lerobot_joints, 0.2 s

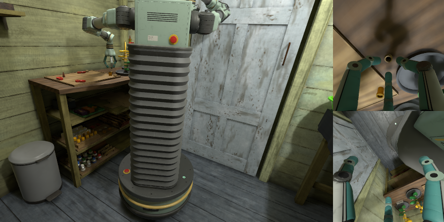R joints 103 27 -49 140 -98 139 162, 239 -138 1171, 0 0 -100, 0 100 0, 142, tips 0 -82 147, 71 41 147, -71 41 147. L joints 81 60 -96 71 -116 89 -45, 519 499 860, 0 0 -100, 87 -50 0, 40, tips 0 29 146, 24 -14 146, -24 -14 146. Torso joints 382. Base. Camera -997 -95 1117, 92 5 -39, 8 -100 6
{"right_j1.pos": 103.1, "right_j2.pos": 27.1, "right_j3.pos": -48.9, "right_j4.pos": 139.6, "right_j5.pos": -97.5, "right_j6.pos": 138.6, "right_j7.pos": 161.7, "right_grip.pos": 100, "right_thumb_x.pos": 0.0, "right_thumb_y.pos": -81.8, "right_thumb_z.pos": 146.7, "right_index_x.pos": 70.8, "right_index_y.pos": 40.8, "right_index_z.pos": 146.7, "right_middle_x.pos": -70.7, "right_middle_y.pos": 40.8, "right_middle_z.pos": 146.7, "left_j1.pos": 80.8, "left_j2.pos": 60.2, "left_j3.pos": -95.9, "left_j4.pos": 70.8, "left_j5.pos": -116.4, "left_j6.pos": 89.4, "left_j7.pos": -45.3, "left_grip.pos": 28, "left_thumb_x.pos": 0.0, "left_thumb_y.pos": 28.6, "left_thumb_z.pos": 146.4, "left_index_x.pos": 24.4, "left_index_y.pos": -14.0, "left_index_z.pos": 146.0, "left_middle_x.pos": -23.7, "left_middle_y.pos": -13.7, "left_middle_z.pos": 146.3, "t1.pos": 381.8, "forward.pos": 0.0, "left.pos": 0.0, "turn_left.pos": 0.0}

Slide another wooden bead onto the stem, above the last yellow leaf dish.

{"right_j1.pos": 103.1, "right_j2.pos": 27.2, "right_j3.pos": -49.0, "right_j4.pos": 139.5, "right_j5.pos": -97.6, "right_j6.pos": 138.6, "right_j7.pos": 161.5, "right_grip.pos": 100, "right_thumb_x.pos": 0.0, "right_thumb_y.pos": -81.8, "right_thumb_z.pos": 146.7, "right_index_x.pos": 70.7, "right_index_y.pos": 40.8, "right_index_z.pos": 146.8, "right_middle_x.pos": -70.7, "right_middle_y.pos": 40.8, "right_middle_z.pos": 146.8, "left_j1.pos": 80.8, "left_j2.pos": 60.6, "left_j3.pos": -95.9, "left_j4.pos": 71.9, "left_j5.pos": -116.6, "left_j6.pos": 89.5, "left_j7.pos": -44.7, "left_grip.pos": 25, "left_thumb_x.pos": 0.0, "left_thumb_y.pos": 27.2, "left_thumb_z.pos": 146.3, "left_index_x.pos": 22.7, "left_index_y.pos": -13.2, "left_index_z.pos": 146.2, "left_middle_x.pos": -22.9, "left_middle_y.pos": -13.2, "left_middle_z.pos": 146.0, "t1.pos": 381.8, "forward.pos": 0.0, "left.pos": 0.0, "turn_left.pos": 0.0}
